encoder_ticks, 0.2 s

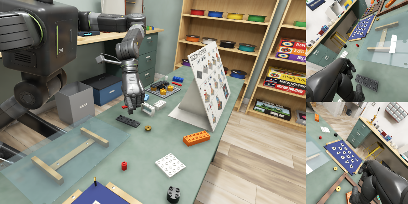R joints 111 139 -76 103 99 -79 -19, 140 -650 947, 0 0 -100, 95 -30 0, 25, tips 16 19 106, 16 75 107, 6 43 74, -10 40 66, -21 39 60. L joints 101 0 -102 94 72 -45 33, 410 -193 814, 0 0 -100, -33 94 0, 24, tips 16 -19 106, 16 -74 107, 6 -44 74, -10 -40 66, -22 -39 60. Torso joints 189. Base. Camera 492 -760 1173, 1 87 -49, 100 3 8
3309,3634,1189,3220,3175,1153,1829,25,16,19,106,16,75,107,6,43,74,-10,40,66,-21,39,60,3202,2044,889,3115,2868,1533,2422,24,16,-19,106,16,-74,107,6,-44,74,-10,-40,66,-22,-39,60,189,0,0,2048

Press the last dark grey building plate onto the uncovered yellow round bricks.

3358,3650,1088,3088,3155,1206,1682,25,16,19,106,16,75,107,6,44,73,-10,40,66,-21,39,60,3201,2044,888,3114,2868,1534,2420,24,16,-20,106,16,-74,107,6,-44,74,-10,-40,66,-21,-39,60,189,0,0,2048
